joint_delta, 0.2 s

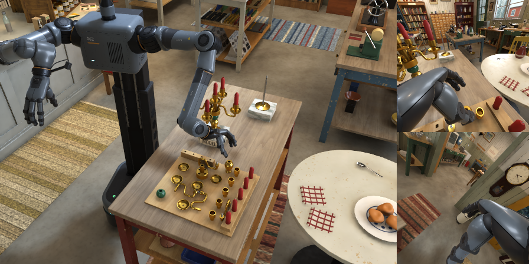R joints 78 44 -46 90 -124 92 -128, 606 -27 426, 0 0 -100, 100 0 0, 96, tips 17 -13 122, 29 106 123, 6 107 125, -18 107 121. L joints 76 94 -123 106 71 -82 -151, 346 630 147, 14 51 -85, 97 -26 1, 62, tips 17 -8 123, 27 -86 125, 6 -86 125, -13 -40 67. Torso joints 793. Base. Camera 1525 756 1205, -76 -17 -63, -22 98 0

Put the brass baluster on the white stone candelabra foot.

R500501500501500500500500 L465460498470501535520499t500500500i500500500m500500500r500501500 B500500500
